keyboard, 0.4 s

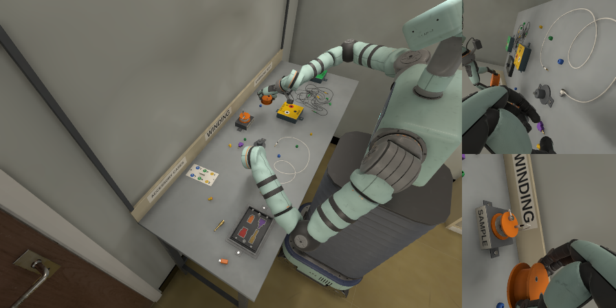R 155 776 996, 1 89 45, -99 -6 13, 37, tips 14 15 104, 17 64 105, 3 65 105. L 56 801 622, -35 91 23, -54 0 -84, 13, tips 14 -21 91, 15 -57 92, 5 -37 62. Base. Camera 906, -3 77 64, 100 3 0

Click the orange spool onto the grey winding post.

R> a12 r1 s48 e15 x15
